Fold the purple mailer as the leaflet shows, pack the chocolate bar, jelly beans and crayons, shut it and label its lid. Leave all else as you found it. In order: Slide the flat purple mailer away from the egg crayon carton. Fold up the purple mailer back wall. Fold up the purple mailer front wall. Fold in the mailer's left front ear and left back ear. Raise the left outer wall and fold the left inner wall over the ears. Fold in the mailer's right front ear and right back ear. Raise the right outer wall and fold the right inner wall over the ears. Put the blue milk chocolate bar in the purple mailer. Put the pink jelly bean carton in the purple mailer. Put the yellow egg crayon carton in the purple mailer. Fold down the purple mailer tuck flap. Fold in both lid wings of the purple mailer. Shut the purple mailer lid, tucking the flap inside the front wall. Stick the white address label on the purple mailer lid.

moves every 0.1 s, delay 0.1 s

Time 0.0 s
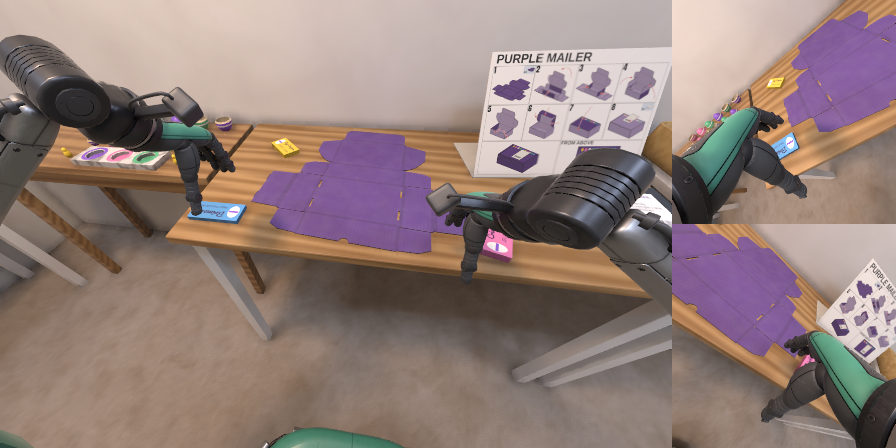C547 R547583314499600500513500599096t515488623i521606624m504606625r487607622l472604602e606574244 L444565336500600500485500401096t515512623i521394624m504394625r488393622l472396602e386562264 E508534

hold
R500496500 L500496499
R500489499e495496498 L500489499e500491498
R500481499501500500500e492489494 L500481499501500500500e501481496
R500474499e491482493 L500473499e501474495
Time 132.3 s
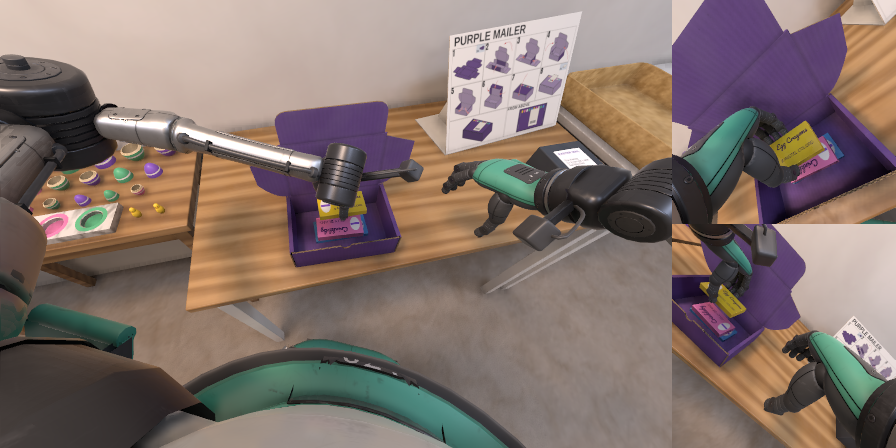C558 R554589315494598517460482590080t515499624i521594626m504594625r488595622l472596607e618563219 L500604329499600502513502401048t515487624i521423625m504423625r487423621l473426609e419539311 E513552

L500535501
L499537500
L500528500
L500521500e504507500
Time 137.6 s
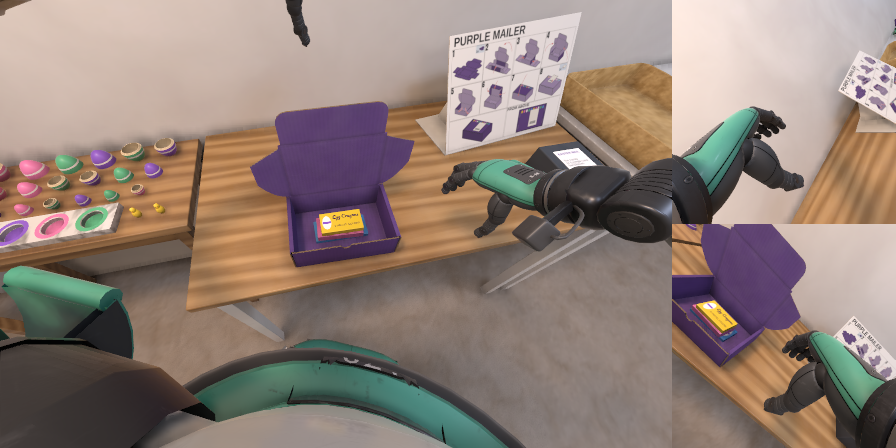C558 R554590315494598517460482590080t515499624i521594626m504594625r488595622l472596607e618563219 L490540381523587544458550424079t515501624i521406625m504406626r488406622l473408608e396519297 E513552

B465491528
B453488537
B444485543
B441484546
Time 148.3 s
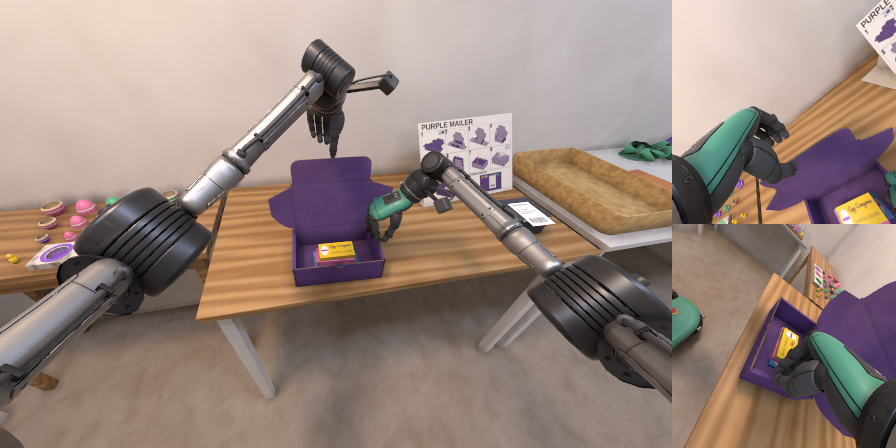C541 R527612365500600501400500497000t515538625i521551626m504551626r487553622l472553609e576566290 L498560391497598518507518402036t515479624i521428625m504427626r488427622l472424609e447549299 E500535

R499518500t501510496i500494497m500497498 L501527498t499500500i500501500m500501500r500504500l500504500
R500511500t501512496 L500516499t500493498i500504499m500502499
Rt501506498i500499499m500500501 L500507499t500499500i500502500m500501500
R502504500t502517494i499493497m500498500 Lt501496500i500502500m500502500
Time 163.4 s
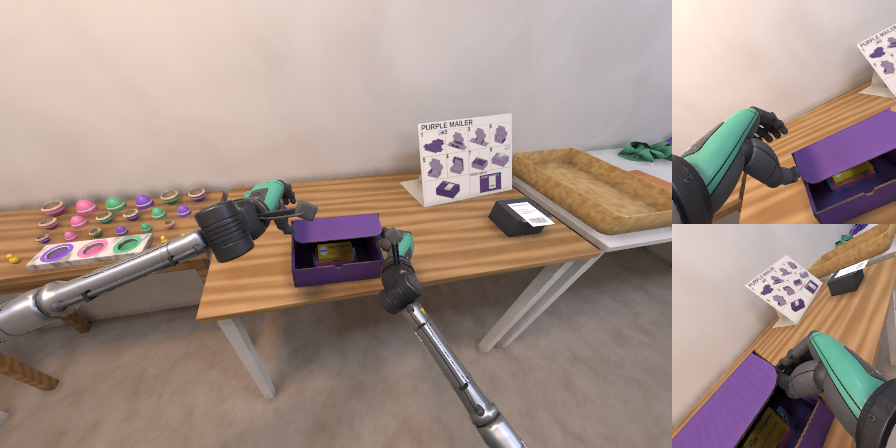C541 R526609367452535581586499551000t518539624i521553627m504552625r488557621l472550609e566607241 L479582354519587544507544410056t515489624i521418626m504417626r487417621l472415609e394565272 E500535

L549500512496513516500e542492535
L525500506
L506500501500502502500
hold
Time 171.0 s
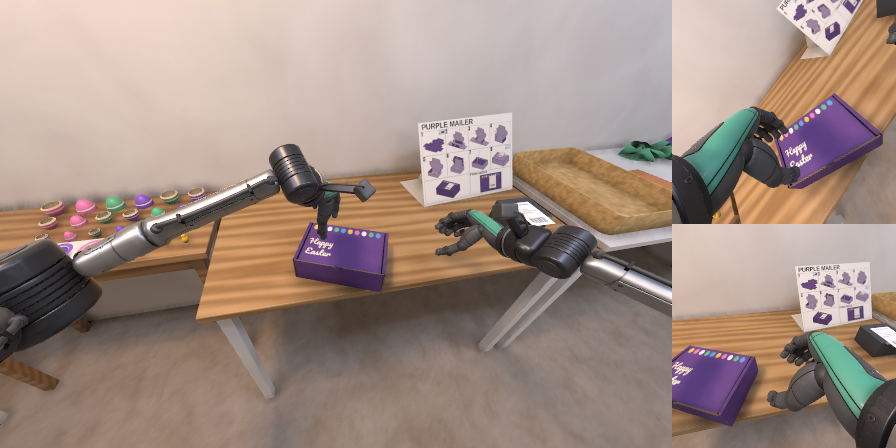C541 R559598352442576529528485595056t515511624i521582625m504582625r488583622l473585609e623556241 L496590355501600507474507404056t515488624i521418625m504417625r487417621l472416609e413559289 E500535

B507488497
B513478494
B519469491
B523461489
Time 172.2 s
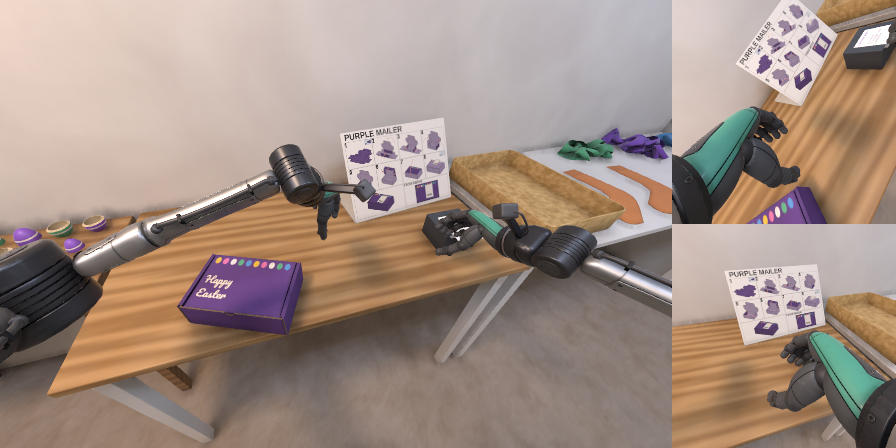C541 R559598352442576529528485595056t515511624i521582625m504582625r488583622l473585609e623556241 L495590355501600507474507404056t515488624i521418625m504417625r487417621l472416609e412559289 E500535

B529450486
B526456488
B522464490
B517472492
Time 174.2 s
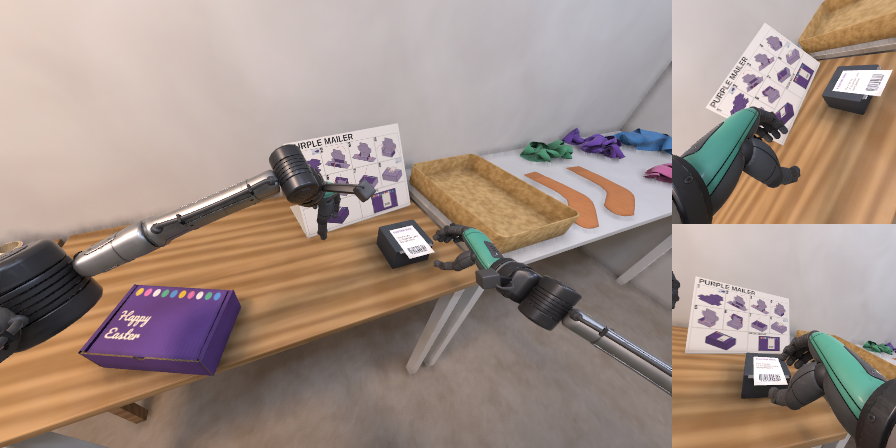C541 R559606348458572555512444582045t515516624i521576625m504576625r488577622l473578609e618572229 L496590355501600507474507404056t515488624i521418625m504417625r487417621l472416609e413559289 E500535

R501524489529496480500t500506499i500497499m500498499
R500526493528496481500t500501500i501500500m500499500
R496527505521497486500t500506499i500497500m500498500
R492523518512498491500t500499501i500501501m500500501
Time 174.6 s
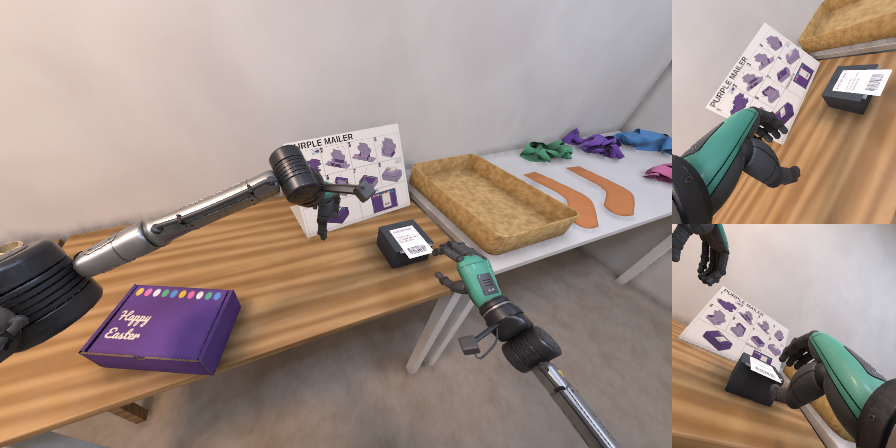C541 R559617346473553580487416552039t515520624i521574625m504574625r488575622l473577609e584601213 L496590355501600507474507404056t515488624i521418625m504417625r487417621l472416609e413559290 E500535

R493514518505499496500t500499500
Rm500501500
hold
hold
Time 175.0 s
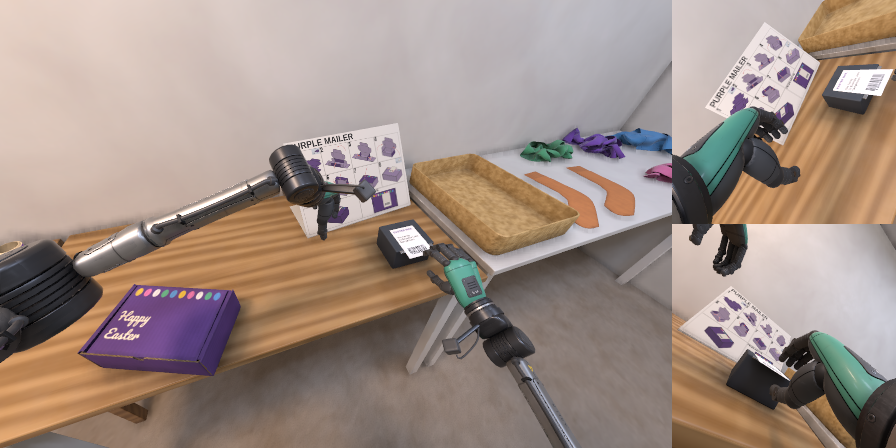C541 R557620350474551582483414548040t515519624i521574626m504574625r488575622l473577609e579604218 L496590355501600507474507404056t515488624i521418625m504417625r487417621l472416609e413559289 E500535

hold
hold
R497503510501500500500t500505500i500494500m500495500r500495500l500495500
R494505519
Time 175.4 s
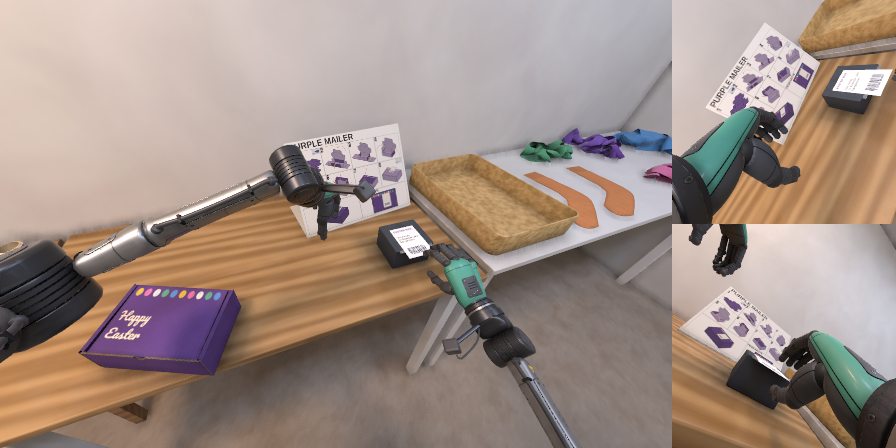C541 R557621351474550582483414548039t515520624i521573626m504574625r488574622l472576609e578604219 L496590355501600507474507404056t515488624i521418625m504417625r487417621l472416609e413559289 E500535

R492503524i500494500m500495500r500494500l500495500
R493501523t500504500i500494500m500495500r500494500l500495500
R496499514i500494500m500495500r500494500l500495500
R499499505t500503500i500493500m500495500r500494500l500495500
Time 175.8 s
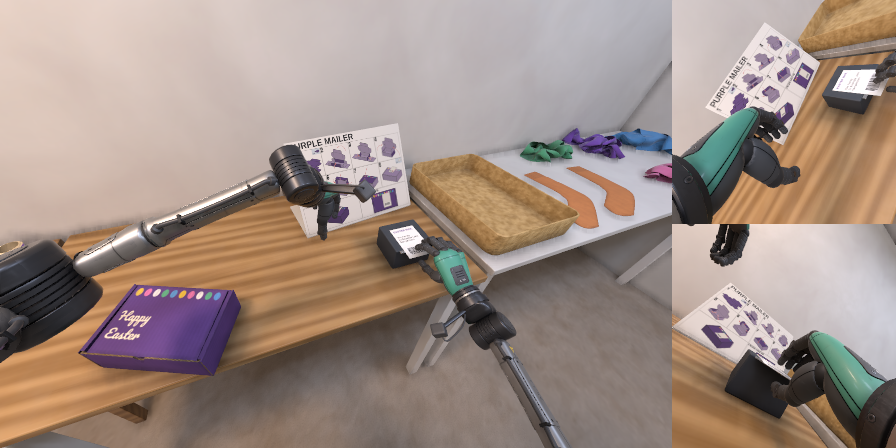C541 R554622360473550583483413547027t515525624i521566626m504568625r488568622l472570609e576605226 L496590355501600507474507404056t515488624i521418625m504417625r487417621l472416609e413559289 E500535

Rt500504500i500493500m500495500r500494500l500495500
Ri500493499m500495500r500494500l500495500
Rt500504500i500493499m500495500r500494500l500495500
Rt500504500i500494500m500495500r500494500l500495500
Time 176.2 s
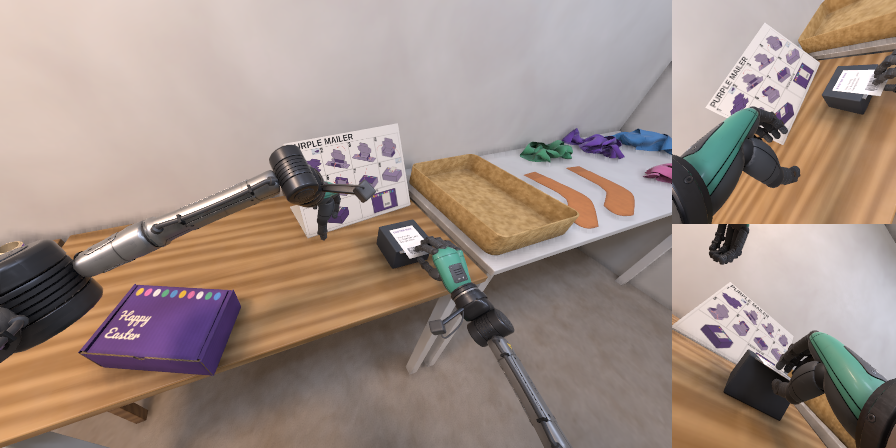C541 R554621360473550583483413547016t515529624i521557625m504561625r488560622l472564609e576605228 L496590355501600507474507404056t515488624i521418625m504417625r487417621l472416609e413559289 E500535

Rt500504500m500495500r500494500l500495500
Rt500504500i500499500m500495500r500494500l500495500
Rt500504500i500501499m500495500l500495500
Rt500505500m500494500l500495500
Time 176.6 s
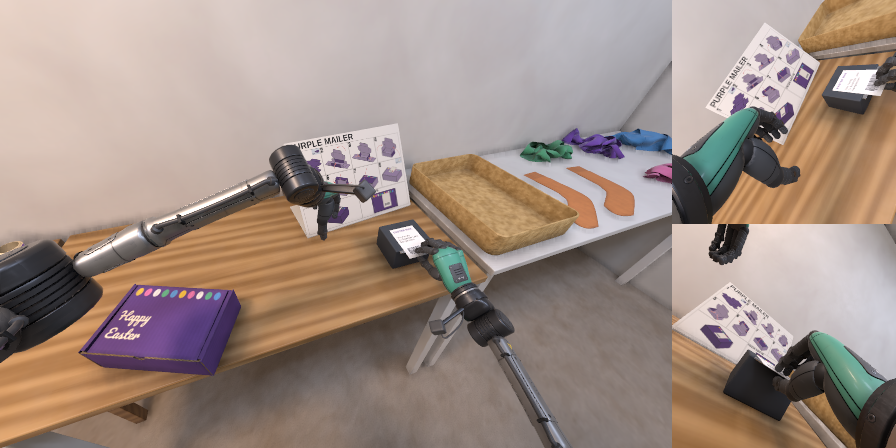C541 R554621360473550583483413547006t515533624i521554626m504555626r488553622l472558609e576605228 L496590355501600507474507404056t515488624i521418625m504417625r487417621l472416609e413559289 E500535

Rt500505500
Rt499505500m500500499
Rt500506500
Rt500504499m501496498r500497499l501497500
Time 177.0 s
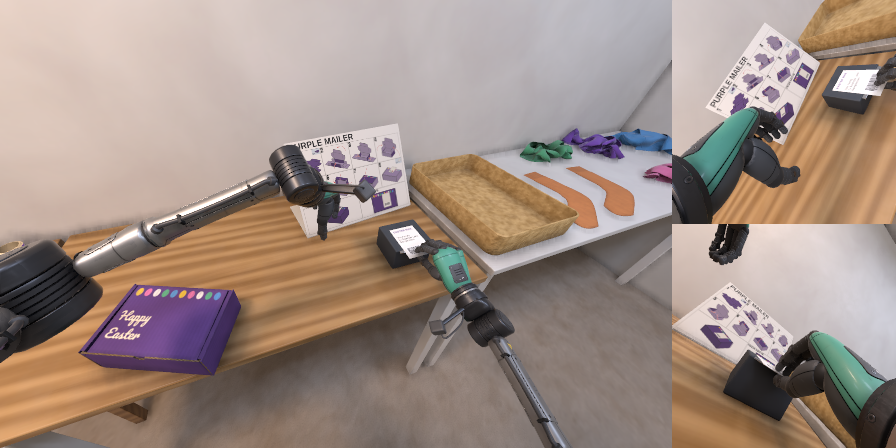C541 R554621360474550583483413547003t515537625i521555625m504554626r488552622l472553609e576605228 L496590355501600507474507404056t515488624i521418625m504417625r487417621l472416609e413559289 E500535

R500499501t501509497i500496499m501493498r500498499l501496500
R500493500t501515494i500493497m501491497r500497498
R500486498t501518493i499493497r500497499
R501483496i499494498m500492497r501497499
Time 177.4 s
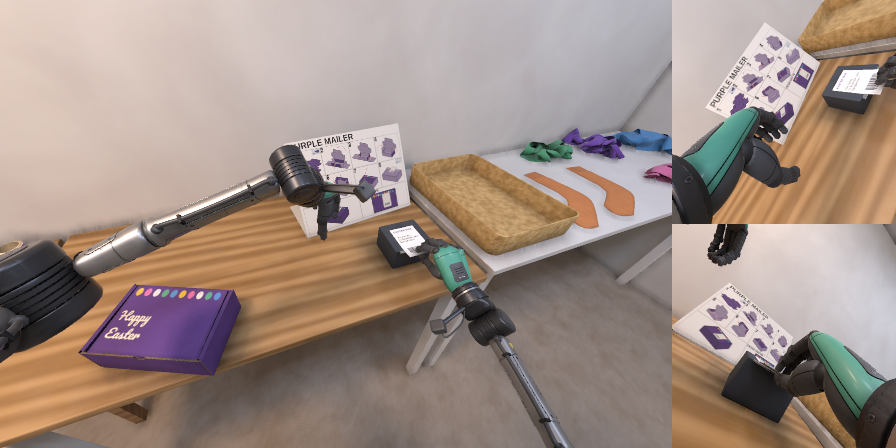C541 R554619360474550583483413547000t515540624i521553624m504553626r487550621l473550609e578605227 L496590355501600507474507404056t515488624i521418625m504417625r487417621l472416609e413559289 E500535

R501481493
R501481493t501513495i500492497
R501480494t501512495
R503473492
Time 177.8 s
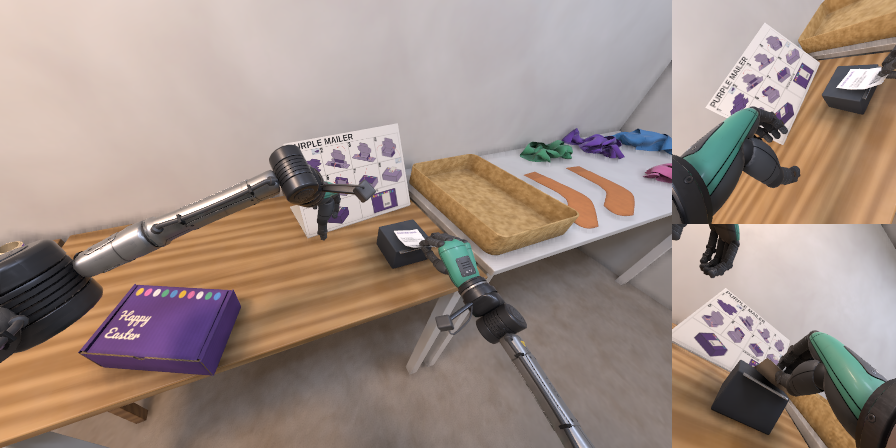C541 R555611358474550583483413547000t516542623i521553625m504551626r488548621l473549609e584603225 L496590355501600507474507404056t515488624i521418625m504417625r487417621l472416609e413559289 E500535

R504465488
R505460484
R505463482
R503477488
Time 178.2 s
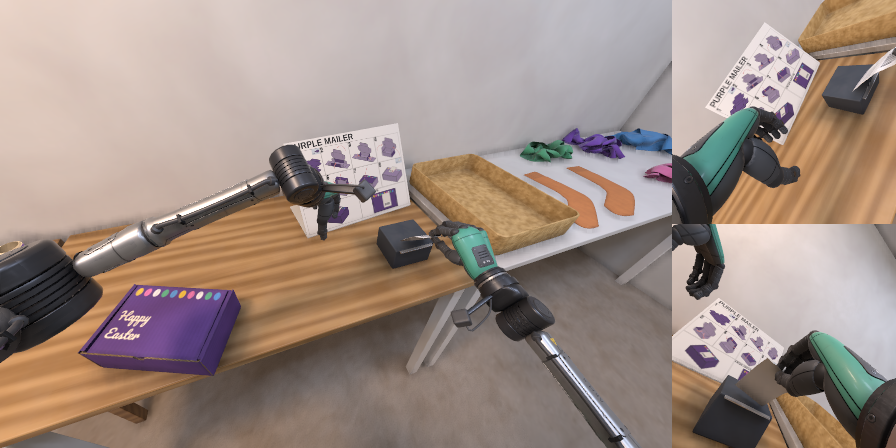C541 R558596352474550583483413547000t516542623i521553625m504550626r488548621l473549609e596595220 L496590355501600507474507404056t515488624i521418625m504417625r487417621l472416609e413559289 E500535

R500491496
hold
hold
R500483500 Lt500497500i500503500m500503500r500503500l500502500
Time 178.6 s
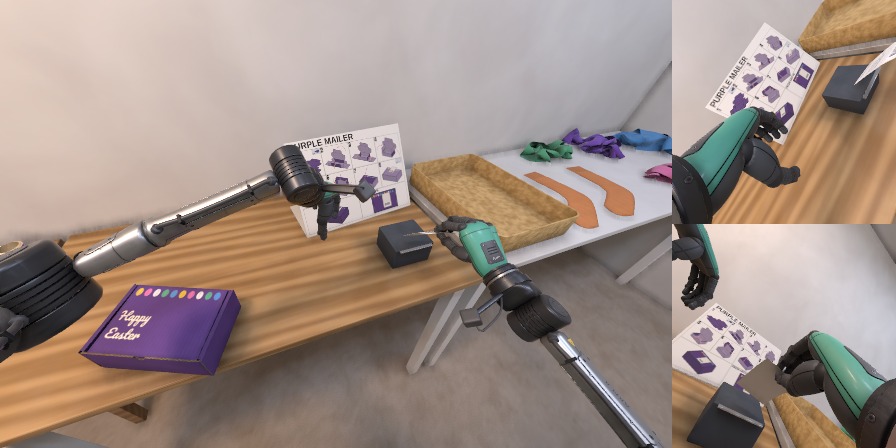C541 R558594350474550583483413547000t516542623i521553625m504550626r488548621l473549609e598594219 L496590355501600507474507404056t515488624i521418625m504417625r487417621l472416609e413559289 E500535

R500466499 Lt500495500i500509500m500508500r500505500l500508500
R499457499 Li500505500m500507500r500505500l500504500
R499461500 Lt500496500i500505500m500505500r500505500l500504500
R500475500 Lt500496500i500504500m500504500r500505500l500504500
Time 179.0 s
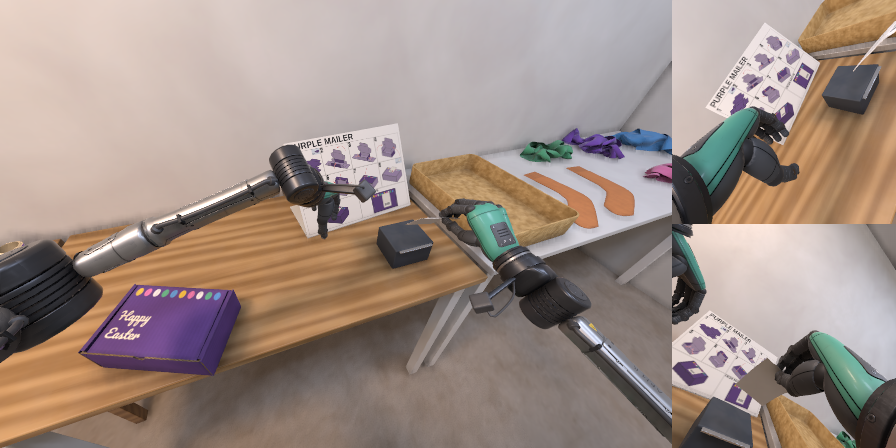C541 R558579351474550583483413547000t516542623i521553625m504550626r488548621l473549609e608585223 L496590355501600507474507404044t515484624i521424625m504425625r487423621l472421609e413559289 E500535

R500490500 Lt500496500r500505500
Lt500496500r500503500
Lt500496500i500502500m500501500
Lt500499500i499500500
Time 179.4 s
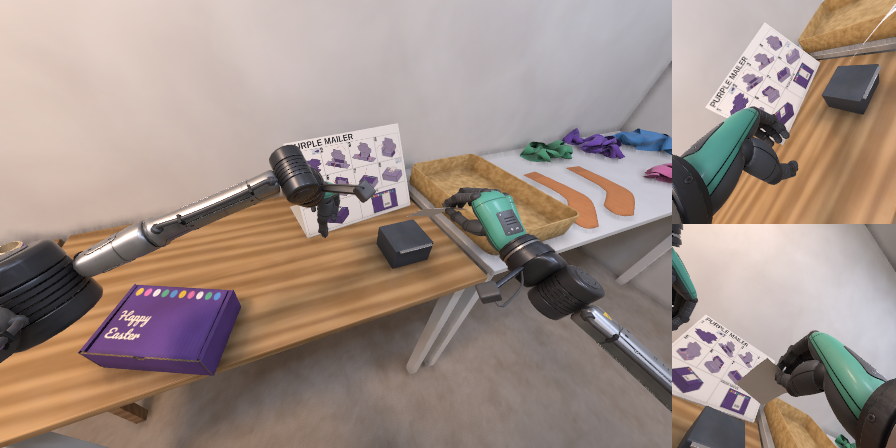C541 R558576351474550583484413547000t516542623i521553625m504550626r488548621l473549609e610583224 L496590355501600507474507404036t515479624i521428625m504428625r487427621l472425609e413559289 E500535

B498503500
Li500499500 B495509500
B491517500
B487524501
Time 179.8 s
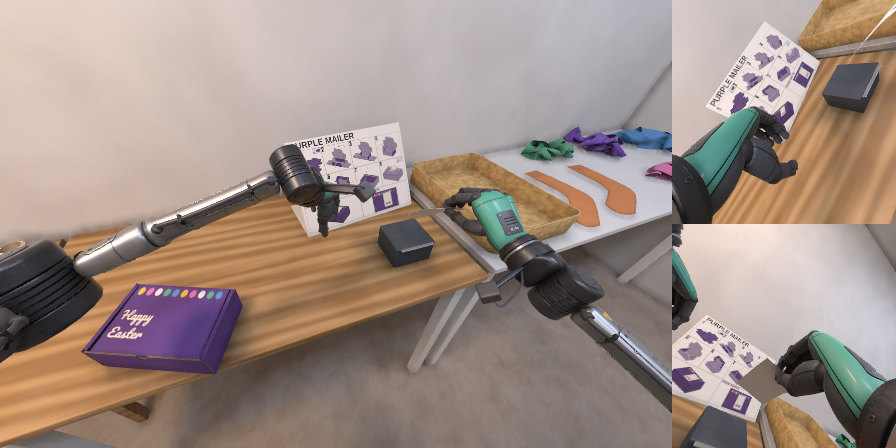C541 R558577351474550583484413547000t516542623i521553625m504550626r488548621l473549609e609583223 L495590355500600507474507404036t515479624i521428625m504428625r487427621l472425609e412559289 E500535

B483530501
B480536501
B478540501
B476543501
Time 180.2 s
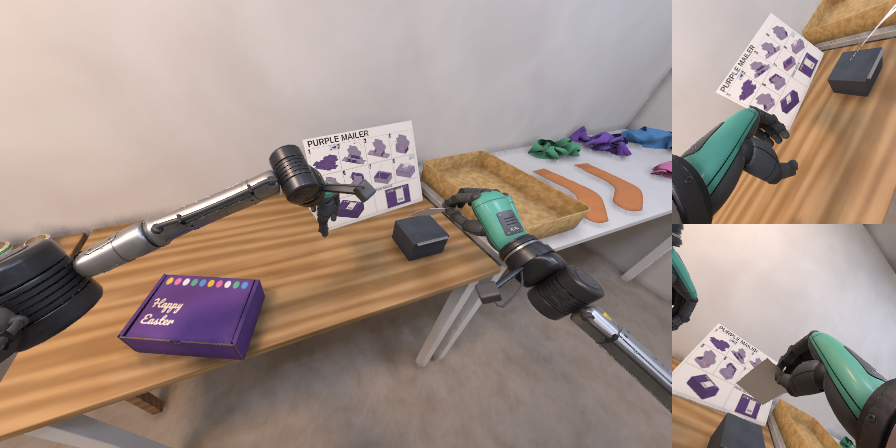C541 R558576351474550583484413547000t516542623i521553625m504550626r488548621l473549609e612583225 L495590355501600507474507404036t515479624i521428625m504428625r487427621l472425609e415559290 E500535

B474546501
Rt500512496i499491496r499500500 B473548501
B472549501
B473548501
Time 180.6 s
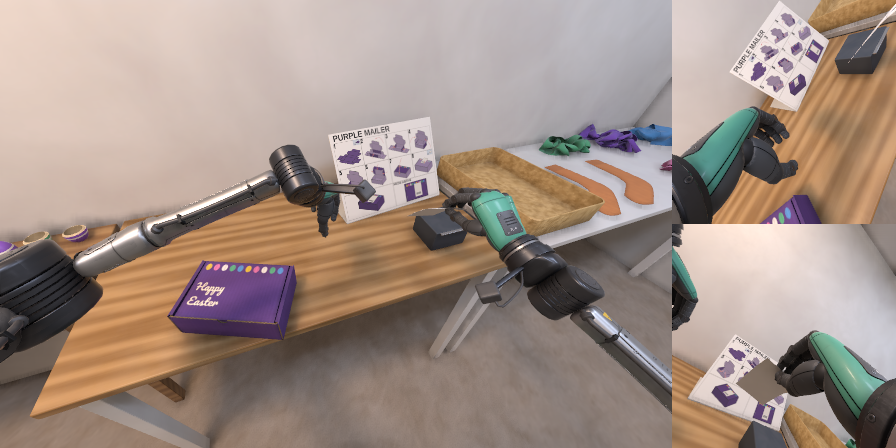C541 R558576351474550583484413547000t515541623i521553624m504550626r488548621l473549609e612583225 L496590355501600507474507404036t515479624i521428625m504428625r487427621l472425609e415559291 E500535

B474547501
B476544502
B477541501
B480536501
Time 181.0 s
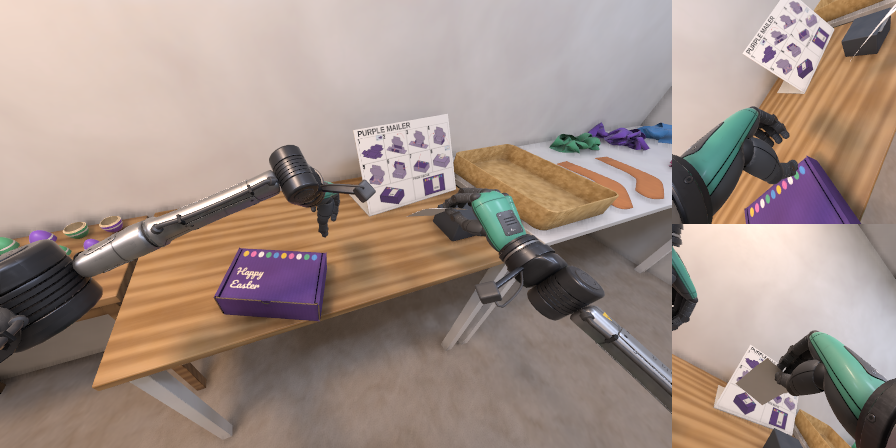C541 R558576351474550583483413547000t515541624i520553624m504550626r487548621l473549609e612583225 L496590355501600507474507404036t515479624i521428625m504428625r487427621l472425609e415559291 E500535

B483531501
B486525501
B489518500
B494511500
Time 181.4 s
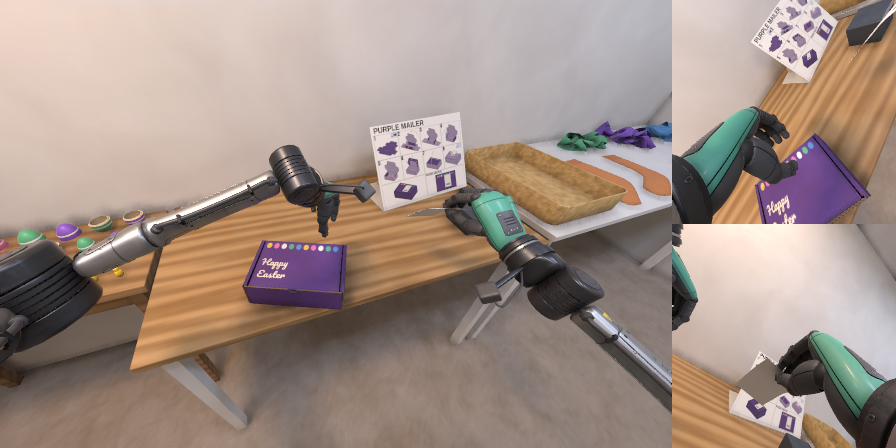C541 R558576351474550583483413547000t515541624i520553624m504550626r487548621l473549609e612583225 L496590355501600507474507404036t515479624i521428625m504428625r487427621l472425609e414559290 E500535

hold
hold
hold
hold
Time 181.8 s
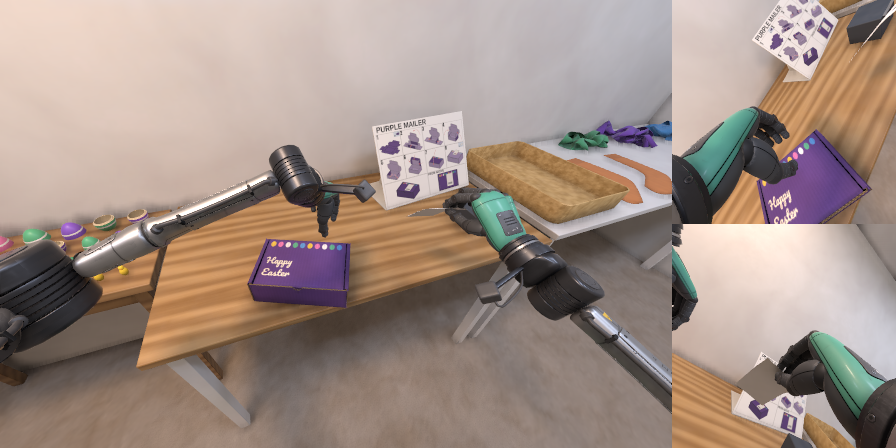C541 R558577351474550583484413547000t515541624i520553624m504550626r487548621l473549609e610583223 L495590355501600507474507404036t515479624i521428625m504428625r487427621l472425609e413559289 E500535

hold
hold
hold
hold
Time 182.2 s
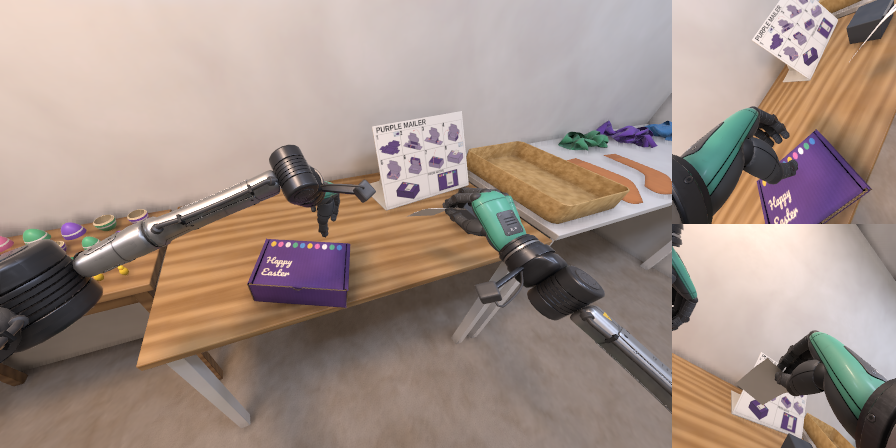C541 R558576351474550583484413547000t515541624i520553624m504550626r487548621l473549609e610583224 L496590355501600507474507404036t515479624i521428625m504428625r487427621l472425609e413559289 E500535

R496501499 L498501501500502500500
R475504491500504500500 L486506502499512501500
R452508482500507500500 L473513503499522501500
R438509477500509500500 L465516505499528501500
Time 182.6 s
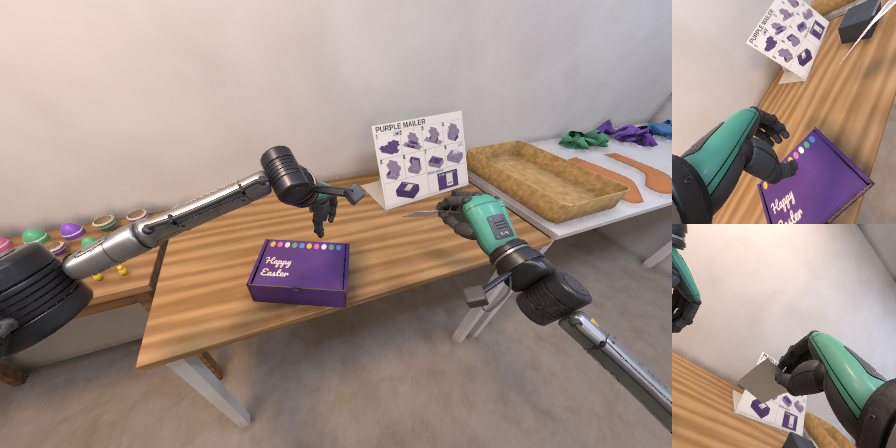C541 R551578348477550584485413548000t515541624i520553624m504550626r487548621l473549609e607585223 L492592355500600506464506407036t515479624i521428625m504428625r487427621l472425609e410559288 E500535

R436509476500509500500e446539493 L463517505498529501500
R437509477500509500500e438535490 L465516506498530501500
R439510477500508500500e431529486 L467517506498530501500
R438510478500508500500e428521483 L467516505499530501500
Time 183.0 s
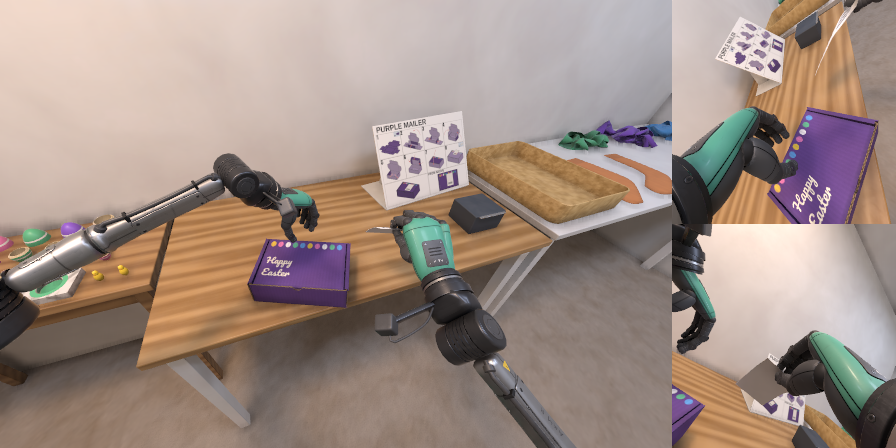C541 R525581339488550586491413549000t515541624i520553624m504550626r487548621l473549609e586601220 L478599357501600503429503430036t515479624i521428625m504428625r487427621l472425609e400559281 E500535

R437511482499509500500e443513497 L465517505499529501500
R436510493500509501500e461509525 L465516505499529501500
R438511506500509500500e471506550 L469516505498528501500
R444513524500508500500e472501565 L482510504499519501500
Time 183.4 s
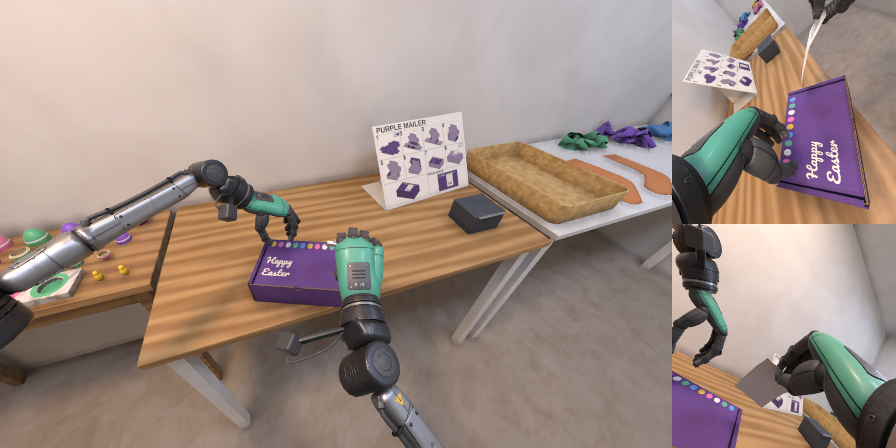C541 R496586334501550587499413550000t515541624i520553624m504550626r487548621l473549609e559609227 L462607360500600500405500469036t515479624i521428625m504428625r487427621l472425609e400559281 E500535

R454515536500508500500e467494560 L494503502
R471521534e473493539
R486524524499502500500e485495520
R497518513
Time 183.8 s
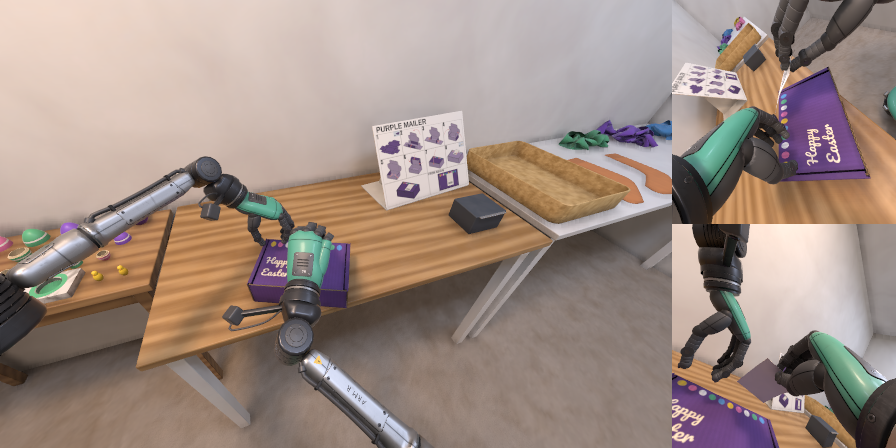C541 R482594346508550586502413550000t515541624i520553624m504550626r487548621l473549609e549606244 L460608360499600500403499475036t515479624i521428625m504428625r487427621l472425609e401559281 E500535

hold
R501501501
hold
R500501500
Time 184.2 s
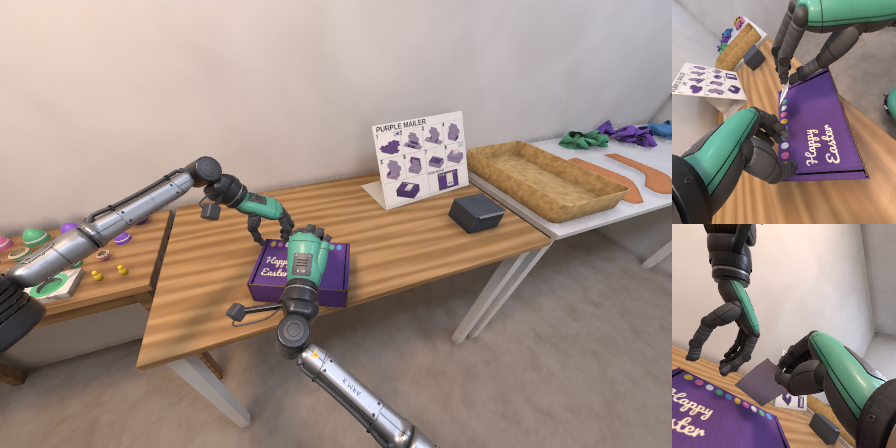C541 R482596348507550586502414550000t515541624i520553624m504550626r487548621l473549609e548606245 L460608360499600500403499475036t515479624i521428625m504428625r487427621l472425609e401559282 E500535

R500504503500498498500
R499507507500496495500
R499508509499494493500
R499509508499494493500
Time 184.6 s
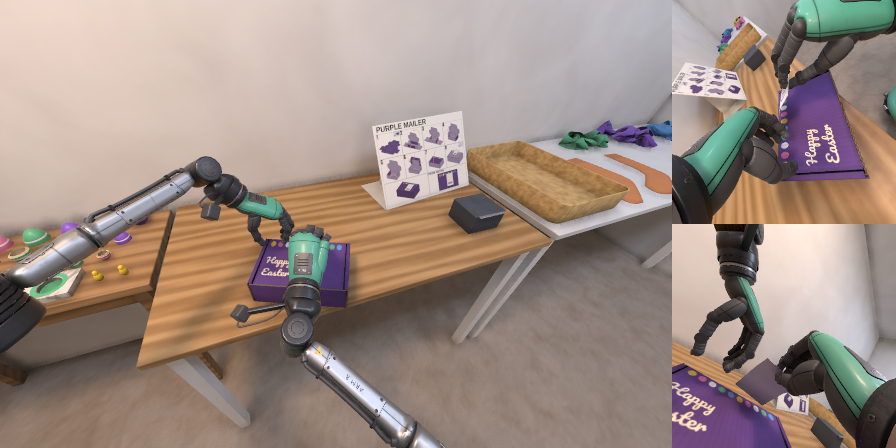C541 R481598350506550586495414551000t515541624i520553624m504550626r487548621l473549609e550606247 L460608360499600500403499475036t515479624i521428625m504428625r487427621l472425609e401559282 E500535

R499512505
R498514502500498498500t500511496i500491496m501495497r500499500
R499515496
R499515490 L502500500
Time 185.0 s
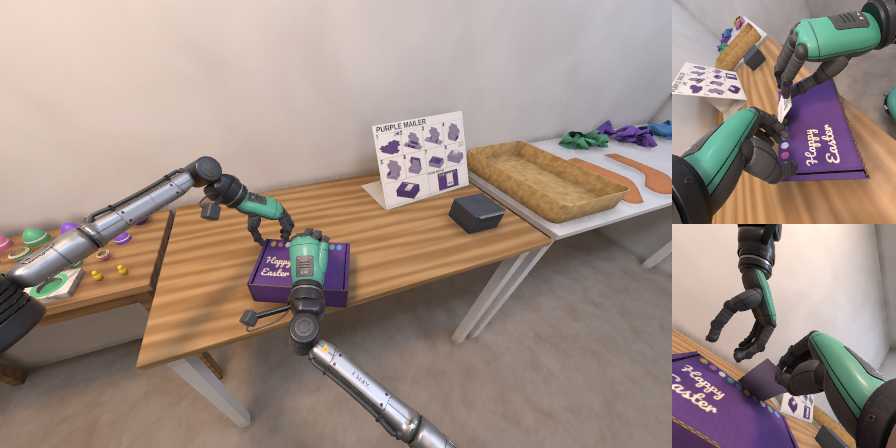C541 R481604351505550586489414550000t515541624i521553624m504551626r487548621l473549609e552606247 L460608360499600500403499475036t515479624i521428625m504428625r487427621l472425609e401559281 E500535

R500517488 L515502500
R499517489 L530504501
R499518491 L539504501
R500517493 L540504502
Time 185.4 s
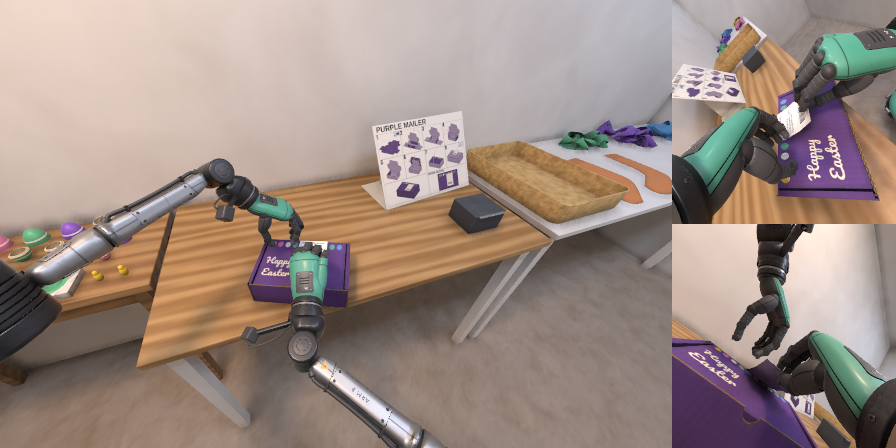C541 R480611347505550586489414550000t515541624i521553624m504551626r487547621l473549609e553607245 L470609360499600500403499475036t515479624i521428625m504428625r487427621l472425609e406561285 E500535

R500511496 L539504501
L535506501
L523514500
L509522499
